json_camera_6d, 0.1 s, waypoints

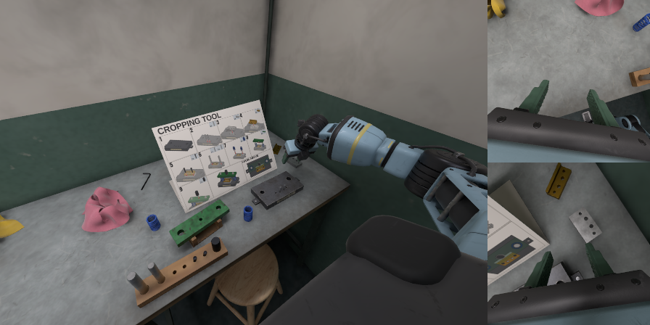R 199 -12 773, -10 45 89, 97 -15 18, 57. L -469 283 285, -5 40 92, 99 -6 8, 68. Base. Head -32 39. Camera 545, 0 -78 -63
{"right": {"position": [0.199, -0.012, 0.773], "rotation": [-0.211, -0.881, 0.424, 0.973, -0.146, 0.181], "gripper": 0.057}, "left": {"position": [-0.469, 0.283, 0.285], "rotation": [-0.090, -0.916, 0.391, 0.995, -0.063, 0.080], "gripper": 0.068}, "base": [0.000, 0.000, 0.000], "head": [-0.558, 0.682]}

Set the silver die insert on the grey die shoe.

{"right": {"position": [0.222, -0.033, 0.816], "rotation": [-0.472, -0.817, 0.330, 0.853, -0.331, 0.403], "gripper": 0.057}, "left": {"position": [-0.469, 0.283, 0.286], "rotation": [-0.090, -0.916, 0.392, 0.995, -0.063, 0.080], "gripper": 0.068}, "base": [0.000, 0.000, 0.000], "head": [-0.549, 0.681]}
